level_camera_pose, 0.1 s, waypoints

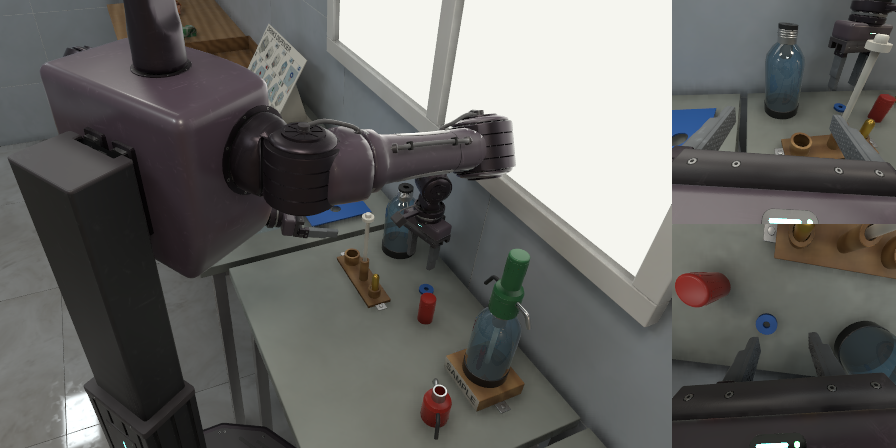R 224 836 966, 0 100 -1, -60 0 80, 56. L 0 802 1068, 96 21 19, 19 0 -98, 110. Base. Camera 927, 2 61 79, 100 -2 0
R556709492500600499440500580056 L500701517596521519519500402110 B500500500

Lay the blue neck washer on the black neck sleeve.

R561719487500600500441500580056 L500701517596521519520499402110
